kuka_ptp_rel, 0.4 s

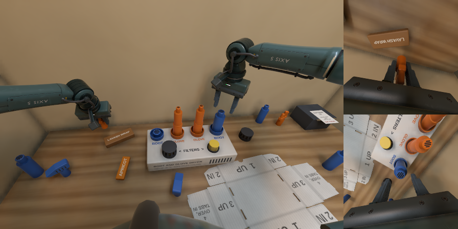R joints 102 45 -105 83 -82 85 -97, 532 -275 190, 1 -1 -100, 73 69 0, 54. L joints 97 34 -117 80 -97 55 -127, 609 216 102, 35 2 -94, -4 100 1, 24. Torso joints 366. Base. Head -8 41. Camera 113 -11 542, 75 -11 -65, -14 -99 0

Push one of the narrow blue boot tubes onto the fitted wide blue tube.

R: PTP_REL {A1 1.09, A2 3.99, A3 -2.78, A4 -4.42, A5 -5.88, A6 -2.84, A7 -11.42}
L: PTP_REL {A1 4.92, A2 -6.97, A3 2.13, A4 5.00, A5 0.69, A6 6.01, A7 9.80}
L: GRIP(17.9)
SET_torso({t1 -1.3})
